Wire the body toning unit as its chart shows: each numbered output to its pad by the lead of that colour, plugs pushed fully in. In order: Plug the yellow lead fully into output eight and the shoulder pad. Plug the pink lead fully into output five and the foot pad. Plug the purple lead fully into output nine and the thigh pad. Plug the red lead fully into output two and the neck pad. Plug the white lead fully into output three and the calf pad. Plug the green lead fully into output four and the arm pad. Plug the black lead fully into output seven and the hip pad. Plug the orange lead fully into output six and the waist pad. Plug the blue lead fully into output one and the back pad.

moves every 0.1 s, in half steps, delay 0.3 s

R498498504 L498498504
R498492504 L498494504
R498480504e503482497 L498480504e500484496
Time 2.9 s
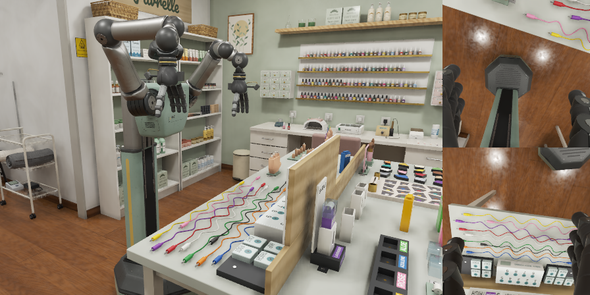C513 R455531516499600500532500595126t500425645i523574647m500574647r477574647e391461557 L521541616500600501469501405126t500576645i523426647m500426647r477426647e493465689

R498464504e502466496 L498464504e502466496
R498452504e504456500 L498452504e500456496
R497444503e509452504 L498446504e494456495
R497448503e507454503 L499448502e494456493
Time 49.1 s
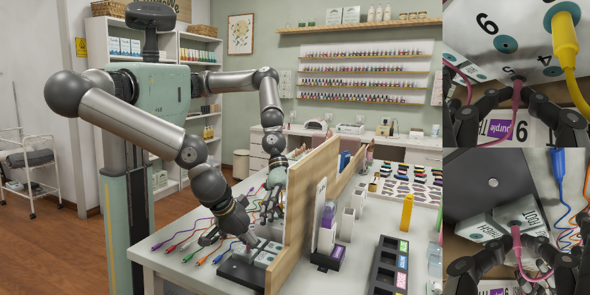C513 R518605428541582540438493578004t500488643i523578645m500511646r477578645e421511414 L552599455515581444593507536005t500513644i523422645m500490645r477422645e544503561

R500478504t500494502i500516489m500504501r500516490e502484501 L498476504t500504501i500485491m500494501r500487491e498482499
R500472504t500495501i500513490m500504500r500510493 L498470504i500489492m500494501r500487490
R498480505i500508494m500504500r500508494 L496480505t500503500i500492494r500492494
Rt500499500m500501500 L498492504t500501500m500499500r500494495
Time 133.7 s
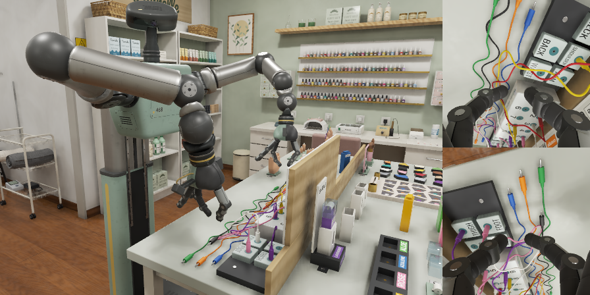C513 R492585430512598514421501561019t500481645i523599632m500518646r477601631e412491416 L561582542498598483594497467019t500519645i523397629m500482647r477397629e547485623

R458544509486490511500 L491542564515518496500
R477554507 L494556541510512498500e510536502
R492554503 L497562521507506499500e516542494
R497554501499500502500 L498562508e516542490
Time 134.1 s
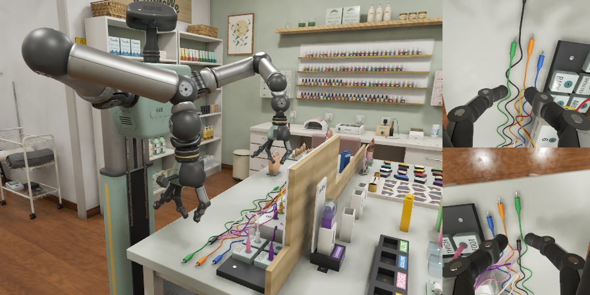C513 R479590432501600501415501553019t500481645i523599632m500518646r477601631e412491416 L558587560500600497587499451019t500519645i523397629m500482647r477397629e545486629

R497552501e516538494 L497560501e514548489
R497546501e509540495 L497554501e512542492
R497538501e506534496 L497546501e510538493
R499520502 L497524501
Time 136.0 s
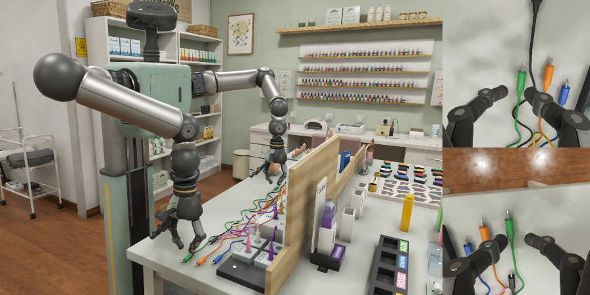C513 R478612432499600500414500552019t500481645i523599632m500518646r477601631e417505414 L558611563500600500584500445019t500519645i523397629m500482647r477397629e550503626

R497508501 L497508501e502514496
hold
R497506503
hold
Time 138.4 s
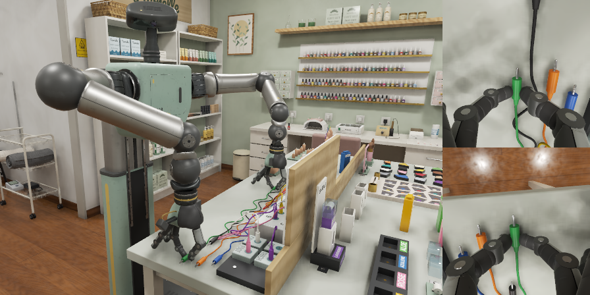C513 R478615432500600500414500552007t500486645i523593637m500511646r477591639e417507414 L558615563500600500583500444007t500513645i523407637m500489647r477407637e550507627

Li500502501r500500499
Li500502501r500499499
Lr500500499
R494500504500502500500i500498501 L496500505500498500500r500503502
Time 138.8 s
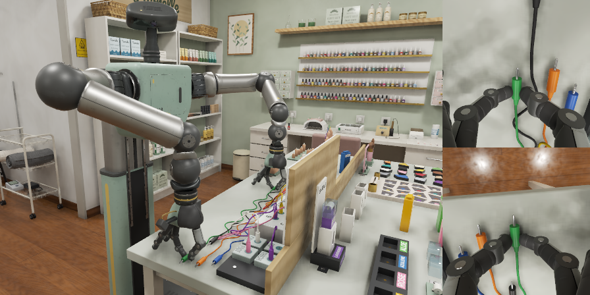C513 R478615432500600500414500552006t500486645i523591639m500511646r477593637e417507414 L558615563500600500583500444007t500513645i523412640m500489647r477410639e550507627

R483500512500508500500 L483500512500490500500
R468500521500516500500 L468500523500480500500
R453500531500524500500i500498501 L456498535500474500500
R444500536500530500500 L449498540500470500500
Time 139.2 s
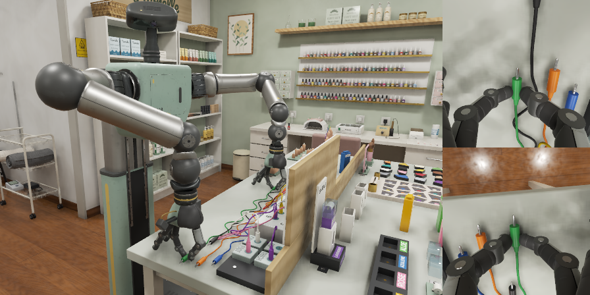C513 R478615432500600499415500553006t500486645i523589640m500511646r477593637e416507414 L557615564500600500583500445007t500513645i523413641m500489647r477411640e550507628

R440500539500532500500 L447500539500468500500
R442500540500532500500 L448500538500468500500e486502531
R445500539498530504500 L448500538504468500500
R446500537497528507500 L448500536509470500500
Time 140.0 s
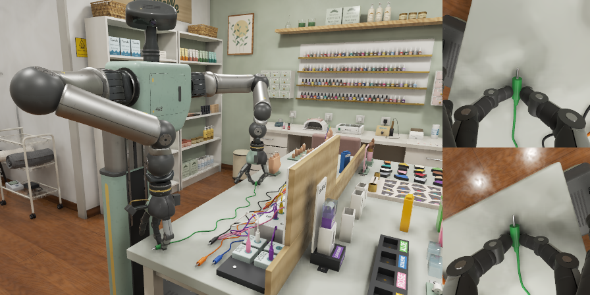C513 R456615447496600497443500582006t500486645i523587641m500511646r477593637e406509413 L537615579501600504599500485007t500513645i523414641m500489647r477413641e546509638

R477504520484508526500e616476525 L474502514531492499500e530476395
R477504516487506523500e598480527 L476504513527494499500e520480404
R484504510493504515500e555492519 L484502510515496500500e510488441
Le502496481
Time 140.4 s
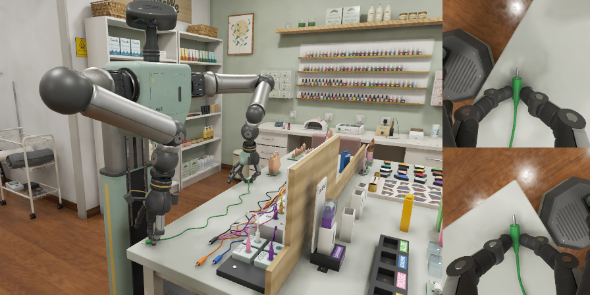C513 R450615451478597487450501587006t500486644i523587641m500511646r477593637e428506416 L530614583502597525600500495007t500513644i523414641m500489646r477413641e552506619

L497502503
hold
hold
hold
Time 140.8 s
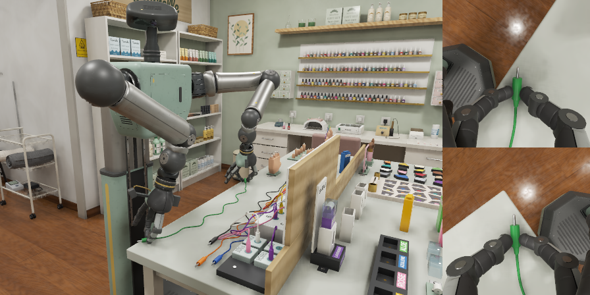C513 R448615453470594483453502588006t500487644i523587641m500511646r477593637e435505418 L528614585502594534600499498006t500513644i523414641m500489646r477413641e553505612

hold
R489504506501498503500 L489502506502500501500
R482504511500498504500 L480502511504500502500
R475504515500500504500e515502507 L476502513504502502500
R475504515498500504500e524494511 L476504513504502500500e502498477
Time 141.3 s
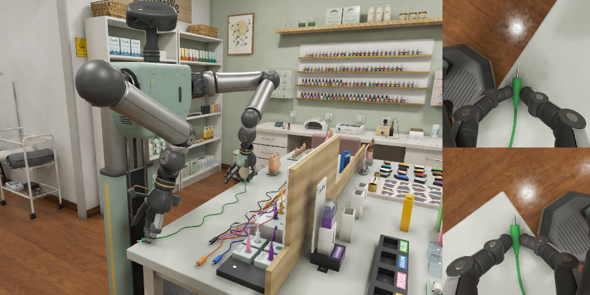C513 R448615453470594483453501588006t500487644i523587641m500511646r477593637e435505418 L528614585501594534600499498006t500513644i523414641m500489646r477413641e553505611

R483506512488500501500e549492522 L481504509507500490500e504490443
R492508507478500499500e575502534 L488508503509498480500e502498415
R498512505473502501500e595508552 L492512498513498477500e497506391
R499516506472504505500e605510568 L493514497517498477500e491510375
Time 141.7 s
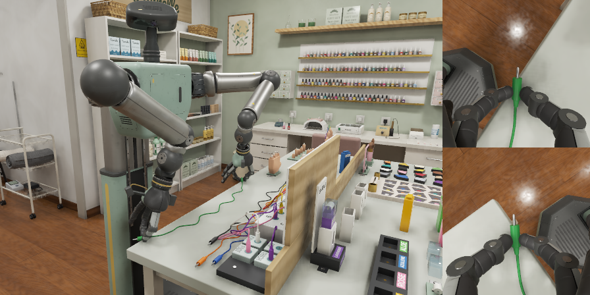C513 R444615456468593480453503588006t500487644i523587641m500511646r477593637e442504421 L523614587503593537600498498006t500513644i523414641m500489646r477413641e554504605

R500518504473504512500e607516580 L495518498522496481500e476516370
R500522504476506518500e594520583 L495522498526494486500e470518378
R501522503480508524500e577520577 L495522496529492494500e466520396
R501520503485508528500e562520572 L497520497530492501500e465520414
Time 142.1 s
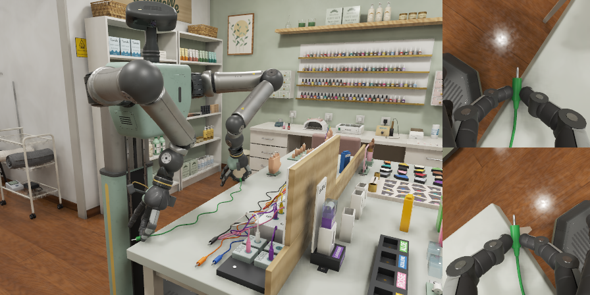C513 R443616456466586461454521586006t500487644i523587641m500511646r477593637e463505435 L523615587519586548598480498006t500513644i523414641m500489646r477413641e551505579

R499520502488508530500e551522567 L496520498531492503500e465522422
R499520502489508528500e542530561 L496522498531492503500e463530428
R500520500490508526500e530544545 L498522499529492504500
R497520501493508525500e515552529 L497520501524492505500
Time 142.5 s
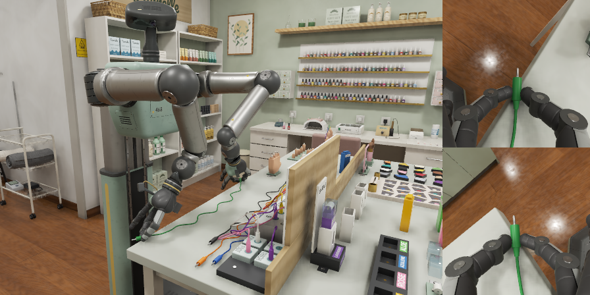C513 R444616456450571450454526584007t500486644i523587641m500511646r477593637e478507452 L523616587521571567596474497007t500514644i523414641m500489647r477413641e543507558

R497518501498506514500 L497520503513494506500e493536490
L496518505504498506500e504526506
Le507514510
hold
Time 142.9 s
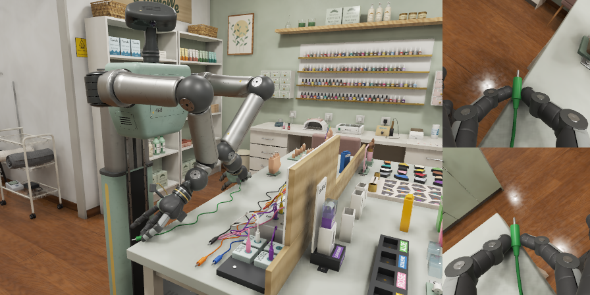C513 R444617457435555447453527584008t500486644i523587641m500511646r477593637e483515460 L523616586518555581596473497008t500514644i523414641m500489647r477413641e537514549

Rt500507498i500501499m500490496 Lt500493499i500499499m500510496r500499499
Rt500514494m500479490r500501499 Lt500485495m500521490
Rt500523489i500499500m500468481r500499500 Lt500477489i500501500m500532480r500501500
Rt500525488i500496502m500465478r500498501 Lt500474487i500504502m500535477r500504502
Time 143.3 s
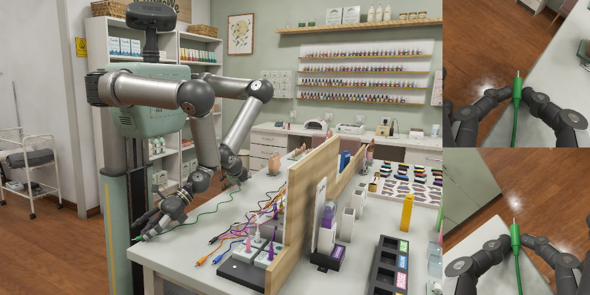C513 R444617457435554447454527584007t500486644i523587641m500511646r477593637e483515460 L523616586518554582596473497008t500514644i523414641m500489647r477413641e537515549

R496512500t500525488i500495503r500498501 L498514505i500506503r500506503
R498498499i500495503 L499500502r500506503
R505480498i500495503r500502499e499468497 L505480498i500505503r500505503e505466504
R525454489505500498500i500495502r500503498e499434502 L522454486494498504500i500504502r500504502e499430502
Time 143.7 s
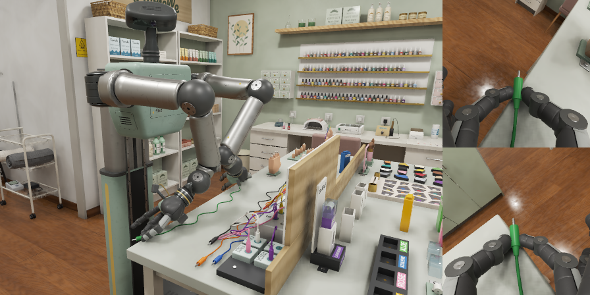C513 R444617456435554447454527584005t500486644i523584642m500509645r477588641e483515460 L523616586518554582596473497005t500513644i523416642m500491646r477416642e537514549

R546438486507500494500e495410502 L539436472488500501500e498406508
R559444492512500483500e485404495 L544444461479500503500e505400528
R568456500516500474500e473410483 L542458456470500504500e512408550
R574462505519498469500 L543464454463502503500e515418564
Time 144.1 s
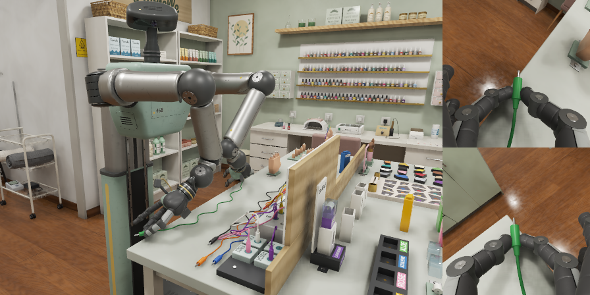C513 R449610454436557448454525585005t500487644i523579644m500510646r477587641e483508460 L527610584516557580597475498005t500513644i523421644m500490646r477421645e538507550

R572466506519498469500 L541466455463502503500e522436581
R572466506519498467500 L541466455462502502500e521446589
R569466507519498469500e449458457 L540468457462500500500
R567466507519500469500 L540466457464500501500
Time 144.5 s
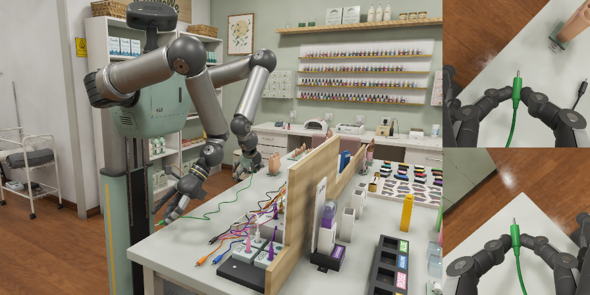C513 R466600455451576457459523588005t500487644i523578645m500510646r477586642e475484454 L537600572515577562598478504005t500513644i523422645m500490646r477422645e541483565

R568468505519500469500 L541466455463502503500e515478593
R569468503517498468500 L541468455462502502500e518496601
R570468506517498468500 L541468459462500500500e516508600
R571466508519498467500e447504452 L541468459462500500500e514516594
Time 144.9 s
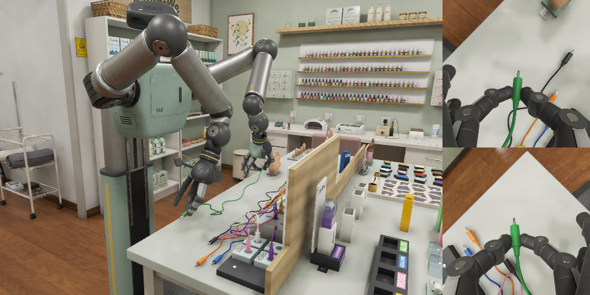C513 R482594456471591469463519591005t500487644i523578645m500510646r477586642e463475446 L546593562514591538598482509005t500513644i523422645m500490646r477422645e544474584

R570466506519498467500e447516447 L541468457462502502500e512528594
R567470502519498469500 L541470455463502503500e508534583
R569470503519500469500 L541470455464500501500e506542578
R570470506519500467500 L542472456462500500500
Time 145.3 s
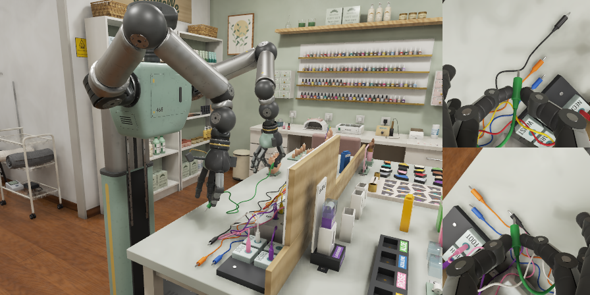C513 R498587458494598482466515593005t500487644i523578645m500510646r477586642e452474436 L555587552512599511598486512005t500513644i523422645m500490646r477422645e547477606

R570470506519498467500 L543474454462502502500
R570472506519498469500 L545476450463502503500
R579474505518498466500 L549480446462500500500
R585480506519498467500e492526483 L554484439462500500500
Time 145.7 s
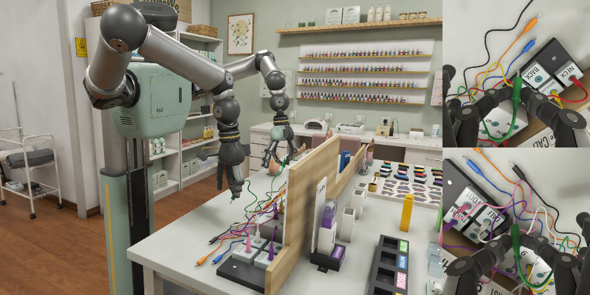C513 R515581459517598496468509594005t500487644i523578645m500510646r477586642e443476430 L565581541511598483599492515005t500513644i523422645m500490646r477422645e547484621

R590484506519498469500 L556490435463502503500
R593492508518500471500 L561498429464502501500
R595502508514500474500 L560510431467500500500
R584518508513498477500 L544532447476500500500e514538474
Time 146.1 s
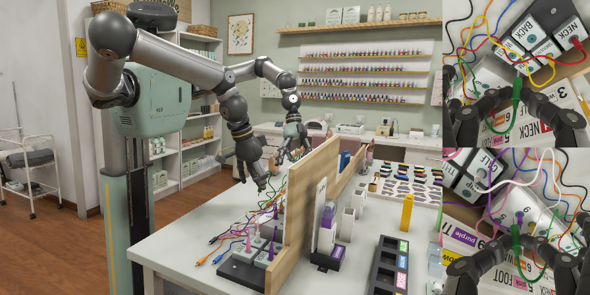C513 R534576460540591510469504595005t500487644i523578645m500510646r477586642e441481426 L577577527508590457599498515005t500513644i523422645m500490646r477422645e548491626

R567536507511498481500 L522554471485500500500e512534473
R535550505 L504564486e510538483
R509560504502500495500 L497566497497500501500e509536480
R497558503 L496558500e507534484
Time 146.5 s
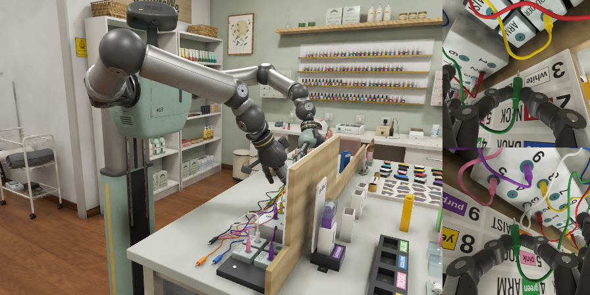C513 R553579461554582518468500595005t500487644i523578645m500510646r477586642e447491426 L587584515508581442599501515005t500513644i523422645m500490646r477422645e551498622

R496546500 L496546500e506528487
R497526501 L496526500
L497508503
L497498501
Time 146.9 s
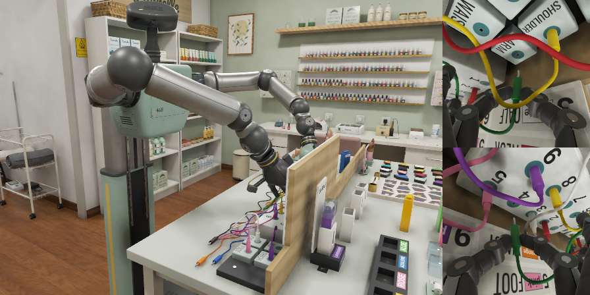C513 R555591462556581519468500595005t500487644i523578645m500510646r477586642e450498426 L587596514507580441599502515005t500513644i523422645m500490646r477422645e552505619

hold
hold
hold
L497498501500488500500
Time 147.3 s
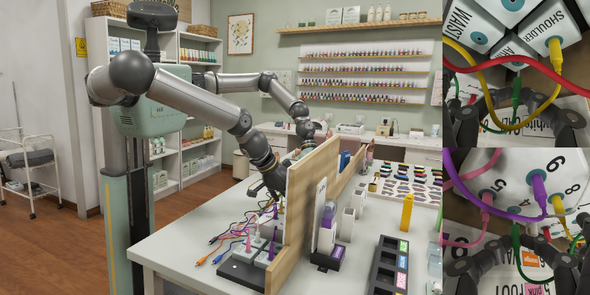C513 R555593462556581519468500595005t500487644i523578645m500510646r477587642e450499426 L587598515507580441599502515005t500513644i523422645m500490646r477422645e552506619

L497498501497480501500
L496498500497484501500
hold
hold
R498500499
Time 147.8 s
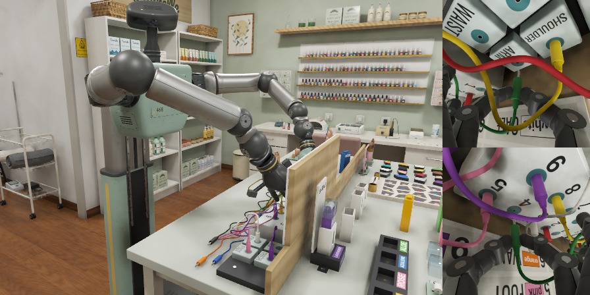C513 R555593462556581519468499595005t500487644i523578645m500510646r477587642e450499426 L587598515512580441597503524005t500513644i523422645m500490646r477422645e552507621

hold
hold
L499498502500512500500
L501498503500524500500
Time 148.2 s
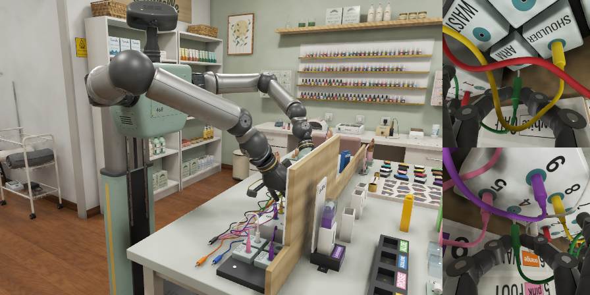C513 R555593462556581519468499595005t500487644i523578645m500510646r477587642e450499426 L587598514513580441597503525005t500513644i523422645m500490646r477422645e552507621

L502498501499528502500
L500498500499526502500
L500498500500516500500
hold
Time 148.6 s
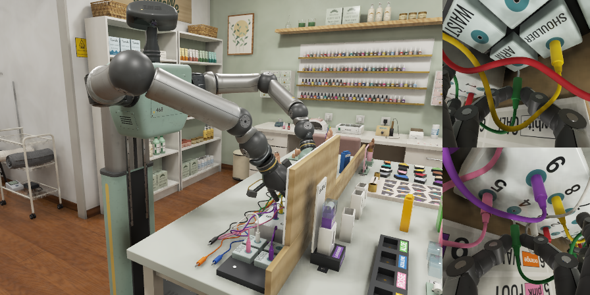C513 R555593462556581519468500595005t500487644i523578645m500510646r477587641e450499426 L587598515506580440599503514005t500513644i523422645m500490646r477422645e552507619

hold
hold
R498508499501500503500 L500506496
R498516499 L501514494503500499500
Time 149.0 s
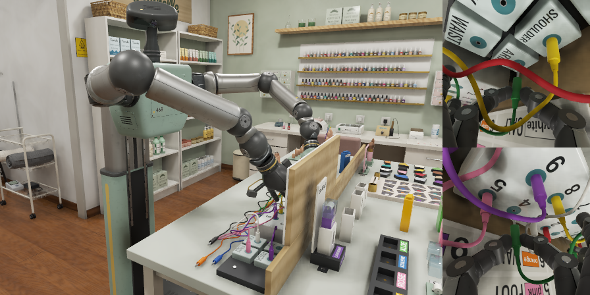C513 R555593462556581519468500595005t500487644i523578645m500510646r477587641e450499426 L587598515500580440600504505005t500512644i523422645m500490646r477422645e552507618

R501516498 L500516491
R504512500 L501512489
R506510501 L503510488
R506508501 L505508489
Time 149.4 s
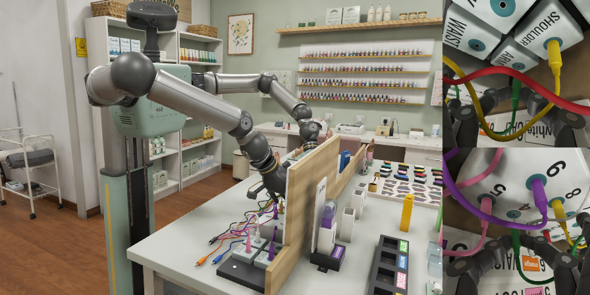C513 R555595462555581519468499595005t500487644i523578645m500510646r477587641e451501426 L587600514501580440600503505005t500512644i523422645m500489646r477422645e553508617

L505506489
R502504501
R500506500 L505506494
R498508499 L504510495
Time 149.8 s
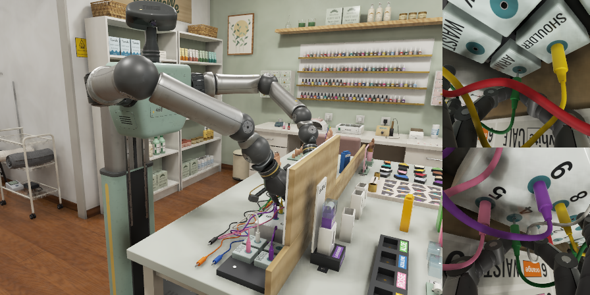C513 R556597462555581519468499595005t500487644i523578645m500510646r477587641e452502427 L587602513502580440600502506005t500511644i523422645m500489646r477422645e553509616

R497512497 L506514496
R497514497 L505514498
R497514497 L505512498
R497512497
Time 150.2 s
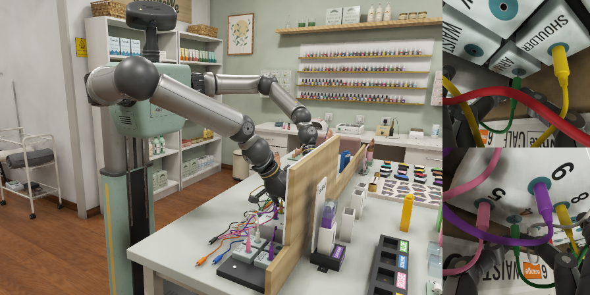C513 R556598462555581519468499595005t500487644i523578645m500510646r477587641e453503427 L587603513502580440600502506005t500511643i523422645m500488647r477422645e553510616

hold
hold
hold
hold
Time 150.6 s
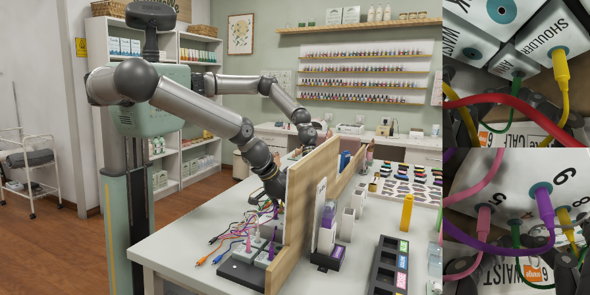C513 R556599462555581520468499595005t500487644i523578645m500510646r477587641e453504427 L587604513502580440600501506005t500511643i523422645m500488647r477422645e553510616

Rt500523488m500466478r500503498 L503506497t500479488
R498504499t500516492i500507497m500475486r500504497 L502502496t500485493i500493497m500527485r500493497
R498496499t500504498i500518490m500492496r500511492 L502494496t500498499i500486492m500509496r500486492e501492487
R498488499t500496501i500518489m500504501r500510493e503486503 L502486496t500506501i500482489m500497499r500482489e501484487
R497478501t500495501i500513491m500505501r500509493 L500476496t500507502m500496500r500484490e501488494
R497474501500500500500i500510492m500505501 L500470496t500507501i500489492r500487490e501488498
R495484502t500497500i500508494m500504500r500506495 L502476496t500507501i500493494m500498500
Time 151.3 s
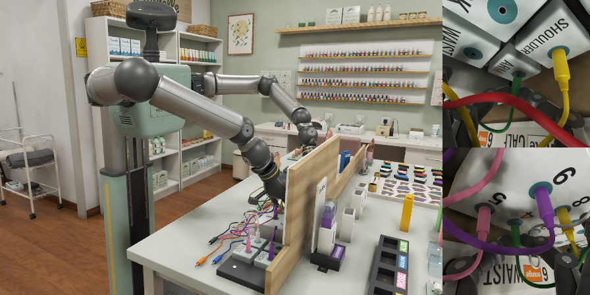C513 R556598462555581520468499595006t500487644i523584642m500511646r477589640e452503427 L587603513502580440600502506006t500511644i523416642m500488647r477416642e553509615

Rt500499500m500503500r500506495 Lt500506501i500494495m500499500
Lt500506501m500501500
Rt500501500m500499500 Lt500501500m500502500
Rt500504500m500496500 Lt500495500m500505500
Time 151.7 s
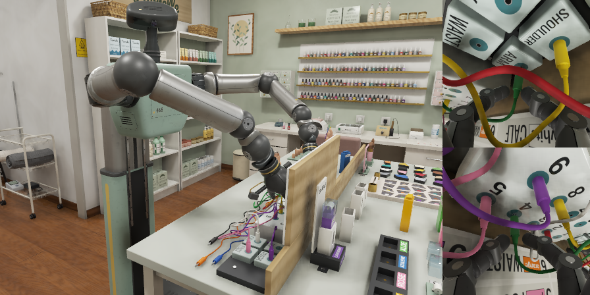C513 R556595462555581520468499595015t500483645i523601630m500516647r477599632e452500427 L586600513501580440600503505014t500516645i523400631m500484647r477399630e553507616

Rm500495500 Lm500505500
Rt500504500m500495500 Lt500495500m500505500
Rt500504500m500495500 Lt500495500m500505500
Rt500504500m500495500 Lt500495500m500505500
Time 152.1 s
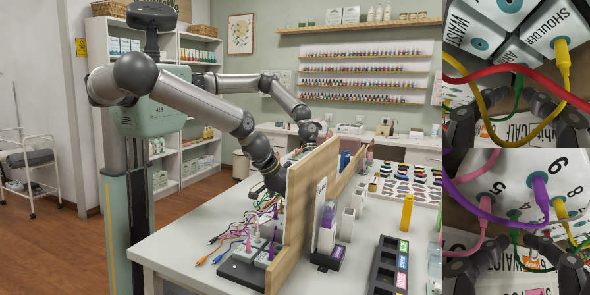C513 R556595462555581520468499595013t500484645i523603629m500514646r477602629e452500427 L586600513501580440600503506011t500515645i523398629m500486647r477398629e553507616

Rt500504500m500495500 L499496497t500497498i500501501m500506497r500500501
Rt500502499m500496498 Lt500491495i500503503m500516492r500503503
Rt500509496i500496504m500486493r500498502 Lt500486492i500506505m500524486r500506505
Rt500515493i500494505m500477488r500495504 Lt500483492i500506505m500526486r500506505
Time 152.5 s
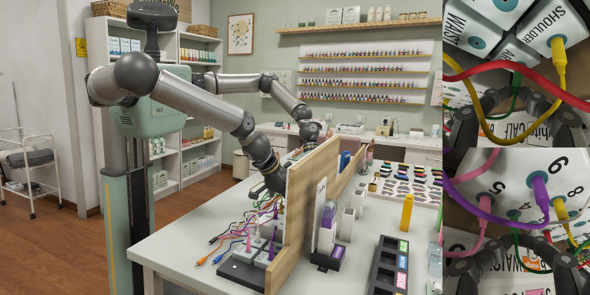C513 R556595462555581520468499595004t500488645i523603629m500510647r477602629e452500427 L587600513501580440600503505004t500510646i523398629m500489648r477398629e553507616

R498500499t500518492i500494505m500474486r500492506 L501498498i500506505r500506505
R498506499t500517492i500494505r500493506 L503504499i500506505r500506505
R497514497i500494505r500494505 L504512502i500507505r500507505
R497520497i500494505r500493505 L504520502i500507504r500507505
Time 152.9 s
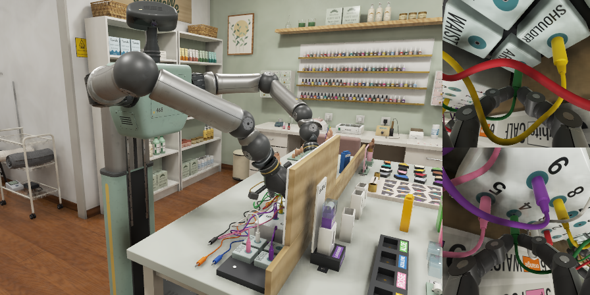C513 R556595462555581520468499595001t500489644i523599632m500508646r477599632e452500427 L587600513500580440600503505001t500509644i523403634m500491646r477403633e553507616

R495526498i500494505m500475487 L504524502i500507504r500507504
R495532498 L501528503i500507504r500507504
R493536497r500496503 L501532503i500507504
Rr500495503 L501528503i500507504r500506503
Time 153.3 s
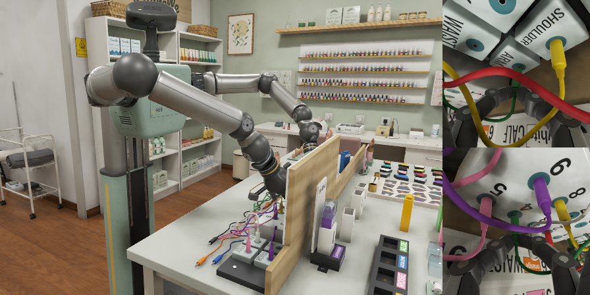C513 R556596462556581520468499595001t500490644i523592638m500508646r477591639e452501427 L587601513501580440600502505001t500509644i523411639m500490646r477410639e553508615

R491528496 Li500506503r500505503
Ri500501499r500500499
Rr500499500 Li500503501r500504502
Rr500498501 Lr500502501
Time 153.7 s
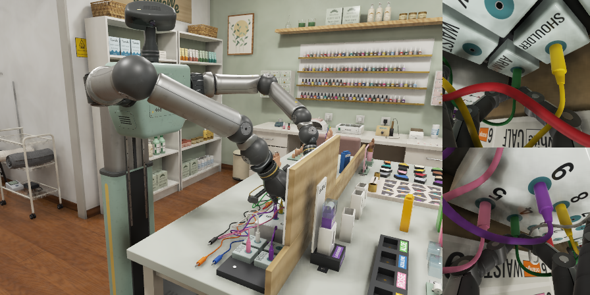C513 R556597462556580520468499595001t500490644i523588641m500508646r477586642e452503427 L587602513502579439600502505001t500509644i523418643m500490646r477417643e553509615

Rr500495502
hold
hold
R495520498t500513494i500503498m500478489r500501500 L499518502t500487493i500498499m500523488r500499499
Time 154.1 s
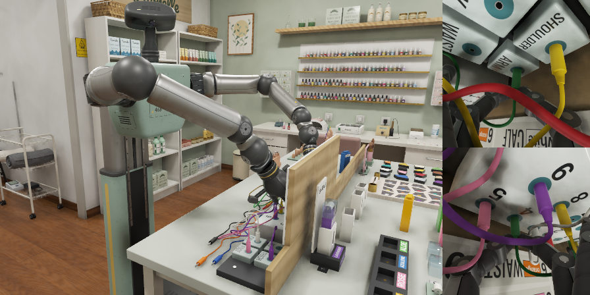C513 R556597462557580520468499595001t500490644i523585642m500508646r477584643e452503427 L587602513502579439600502505001t500509644i523422645m500490646r477420645e553509615

R495512498t500505497i500507495m500490495r500510495 L500510500t500496497i500489494m500511495r500490494
R495506498t500495500i500513491m500504499r500516490 L500500504t500507500i500482490m500497499r500486492
R490498498t500491501m500509501r500518487 L501490512t500510501i500482489m500492501r500484490
R481488493t500490501m500510501r500513491 L504480524t500511501i500487491m500491501r500487491
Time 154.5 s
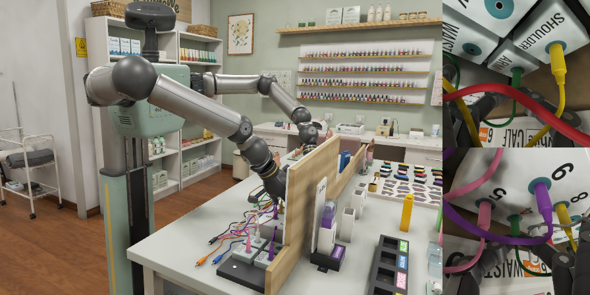C513 R556597462556580520468499595001t500490644i523585643m500508646r477581644e452502427 L587602513502579439600502505001t500509644i523421645m500490646r477420644e553509615

R476474491i500504497m500509501r500508494 L508468535t500511501i500490492
R475466487t500497500i500504496m500504500r500505496 L515462540t500509500m500497500
R482462481i500504496m500501500 L520464542t500507500i500496497r500496496
R488460477m500498500e485476495 L526466545t500500499m500501500r500496497e493478516
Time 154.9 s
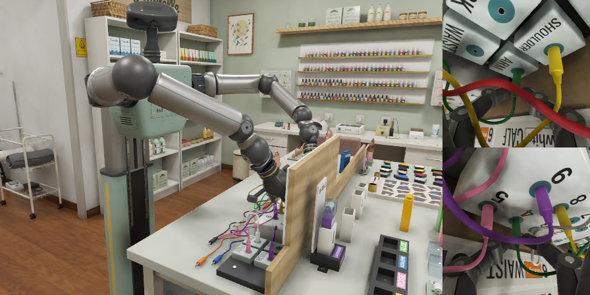C513 R554596461555581520469498595016t500482645i523597634m500516646r477600632e449500425 L588600516501580440600503505015t500516645i523403633m500483647r477403634e552507620

R488460473i500507493r500503497e484474497 L526464549503502499500t500498500
R475460473497494503500i500508493 L512466556512506497500t500497500
R459466479494488508500 L494476561522512495500t500497500e495480506
R448478489490484513500i500504496 L484482559528514491500e497480503
